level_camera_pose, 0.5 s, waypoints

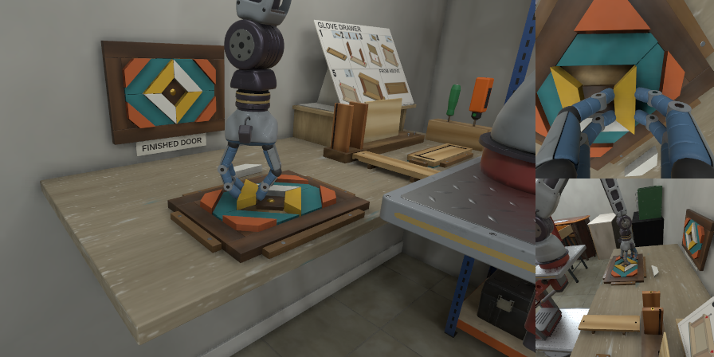R -24 247 621, -1 100 1, -100 -1 8, 25, tips 18 -20 146, 18 21 146, -18 21 146, -18 -21 146. Camera 287, 1 34 94, 100 -4 0
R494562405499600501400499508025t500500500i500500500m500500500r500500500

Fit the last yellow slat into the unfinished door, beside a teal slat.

R494563405499600501400499508011t500510497i500485495m500486496r500514496
